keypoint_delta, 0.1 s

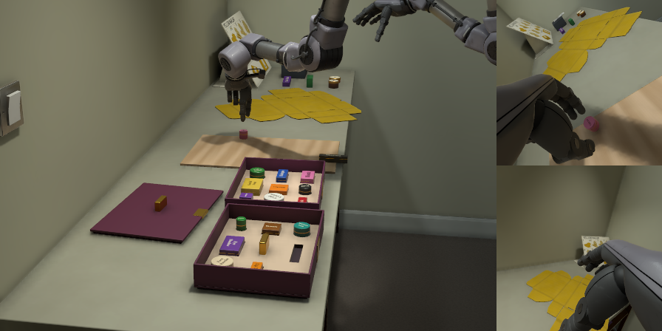R 382 342 2277, -56 82 6, -43 -36 83, 96, tips 15 -12 123, 26 105 124, 5 106 125, -16 106 122, -40 102 103. L -13 581 2120, 0 100 -1, -12 -1 -99, 41, tips 15 -19 124, 23 -75 126, 5 -75 125, -11 -40 66, -27 -38 60. Base. Camera 676, 0 33 94, 100 0 0

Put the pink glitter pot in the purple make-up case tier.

R500500499500501500500501500 L500500499501500504500500495t500500500i500500500m500500501r500500499l500500500 B518486500
